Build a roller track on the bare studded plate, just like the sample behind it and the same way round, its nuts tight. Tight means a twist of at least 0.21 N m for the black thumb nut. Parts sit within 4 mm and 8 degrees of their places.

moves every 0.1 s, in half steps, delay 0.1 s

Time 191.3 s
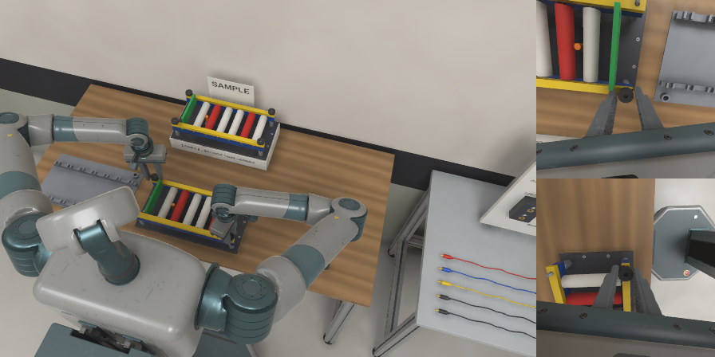C559 R466843401500600500446500416026e549775383 L398843459500600500400500497034e319750438

R502498496500564500510 L499496497500366500500
R499498497500490500508 L502498496500362500500e501522494
R500500496500424500500 L501498498500362500500
R499500497500380500500 L501498498500362500500
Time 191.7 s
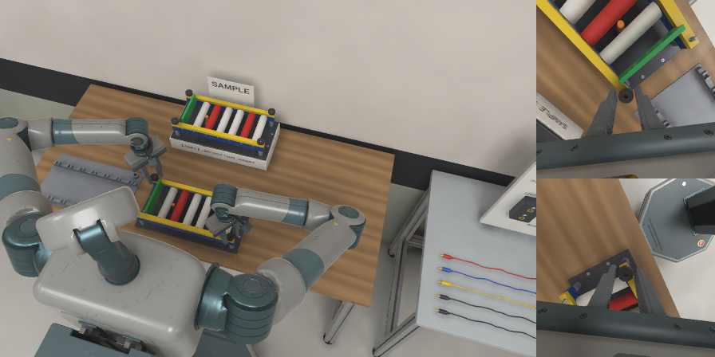C559 R466842401500600500424500435034e549780380 L398843459500600499431500428034e318754437

R501498498500366500500 L500498500500366500500
R501498498500362500500 L499498497500394500500e502514496
R501498498500362500500 L501498498500436500466
R502498496500362500500 L502498496502510501500
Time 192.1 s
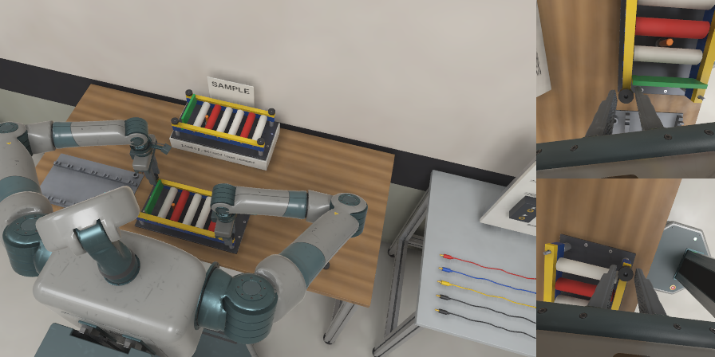C559 R466843401500600500492500400034e549772385 L398843459501600500497500400034e318757435

R502498496500362500500e500438531 L502498496500574500500
R501498498500362500500 L501498498502620501500
R501498498500362500500 L501498498500636500500
R499498497500362500500 L501498498502638501500
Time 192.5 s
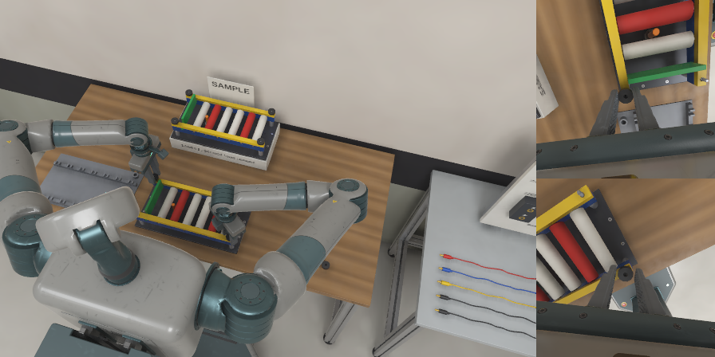C559 R466843401500600500568500426034e549762390 L398843459500600500457500410027e318756436

R501498498499362502500 L501498498500638500500e508478511
R501498498499362502500 L501498498500638500500
R501498498500368500500 L501498498500634500500
R502498496500396500500 L501498498501606498500
